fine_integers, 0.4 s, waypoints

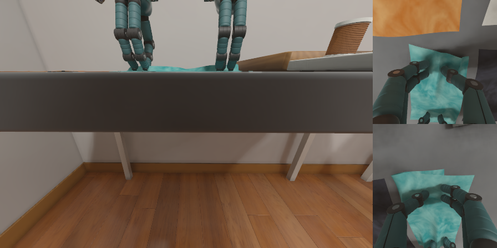R 463 -77 18, -1 0 -100, -99 10 1, 22, tips 0 -20 145, 12 19 147, -12 19 147. L 475 94 19, 0 -1 -100, 99 -11 1, 22, tips 0 20 145, 12 -19 147, -12 -19 147. Base. Head 0 23. Camera 176 0 0, 92 0 -39, 0 -100 0
46291,-7684,1770,20980,-23297,-75,2186,0,-1995,14545,1151,1906,14667,-1152,1897,14658,47520,9403,1887,23307,20953,-3,2194,0,2004,14522,1151,-1909,14666,-1152,-1892,14680,0,0,0,16,4003

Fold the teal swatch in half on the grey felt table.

47175,-7775,1651,21362,-22945,-71,2226,0,-1997,14579,1151,1871,14676,-1151,1932,14668,47665,9248,1648,22904,21388,1,2214,0,2034,14531,1151,-1897,14671,-1152,-1927,14690,14,-5,0,11,4000
